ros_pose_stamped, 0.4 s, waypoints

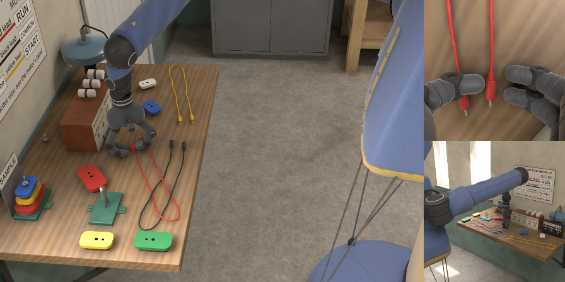R 842 91 4, -1 0 -100, 84 54 -1, 23, tips 0 -23 159, 15 22 161, -15 23 162. Base. Camera 232 1197 1057, 23 -73 -64, -96 -27 -4
pose: {position: {x: 0.8425, y: 0.0909, z: 0.0044}, orientation: {x: -0.477, y: -0.879, z: 0.002, w: 0.006}}
gripper: {position: 0.0233}
thumb: {thumb_x: 0.0000, thumb_y: -0.0231, thumb_z: 0.1593}
index: {index_x: 0.0152, index_y: 0.0224, index_z: 0.1613}
middle: {middle_x: -0.0152, middle_y: 0.0231, middle_z: 0.1618}
base: {forward: 0.0000, left: 0.0000, turn_left: 0.000}

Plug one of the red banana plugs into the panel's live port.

pose: {position: {x: 0.8421, y: 0.0898, z: -0.0015}, orientation: {x: -0.477, y: -0.879, z: 0.003, w: 0.007}}
gripper: {position: 0.0212}
thumb: {thumb_x: 0.0000, thumb_y: -0.0221, thumb_z: 0.1581}
index: {index_x: 0.0152, index_y: 0.0214, index_z: 0.1603}
middle: {middle_x: -0.0152, middle_y: 0.0221, middle_z: 0.1608}
base: {forward: -0.0001, left: 0.0001, turn_left: 0.000}
